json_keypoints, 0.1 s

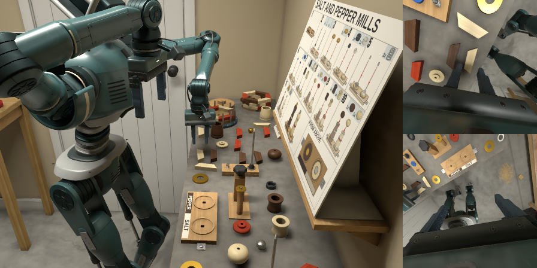R 300 -184 367, 0 0 -100, 0 -100 0, 110. L 302 186 76, 1 -1 -100, -93 -37 0, 36. Base. Camera 646 -853 662, -28 85 -45, 95 31 0
{"right": {"points": [300.3, -184.5, 486.5, 300.3, -119.5, 366.6, 300.3, -249.5, 366.5]}, "left": {"points": [301.0, 186.8, 196.0, 275.8, 175.5, 75.9, 327.5, 196.3, 76.1]}, "base": [0.0, 0.0, 0.000]}

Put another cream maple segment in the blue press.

{"right": {"points": [300.3, -184.5, 486.4, 300.3, -119.4, 366.4, 300.4, -249.4, 366.4]}, "left": {"points": [301.2, 187.8, 178.0, 275.9, 176.5, 58.0, 327.6, 197.3, 58.0]}, "base": [0.1, -0.2, 0.000]}
